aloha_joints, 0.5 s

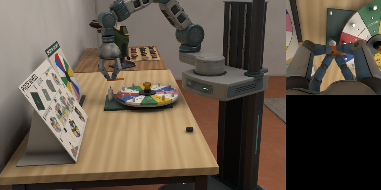R joints 95 -85 31 88 0 62 -118, 473 -236 139, 0 0 -100, -32 95 0, 20, tips 0 -19 154, 23 0 156, 0 20 155, -16 0 154. Torso joints 587. Base. Camera 1230 1216 552, -52 -80 -30, -83 55 -3
[1.654, -1.489, 0.537, 1.534, -0.001, 1.075, -2.062, 0.12, 0.000, -0.019, 0.154, 0.023, 0.000, 0.156, 0.000, 0.020, 0.155, -0.016, 0.000, 0.154, 0.587, 0.000, 0.000, 0.000]

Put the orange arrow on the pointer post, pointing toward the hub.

[1.658, -1.492, 0.557, 1.552, -0.001, 1.036, -2.061, 0.03, 0.000, -0.014, 0.152, 0.007, 0.000, 0.149, 0.000, 0.006, 0.148, -0.006, 0.000, 0.148, 0.587, 0.000, 0.000, 0.000]
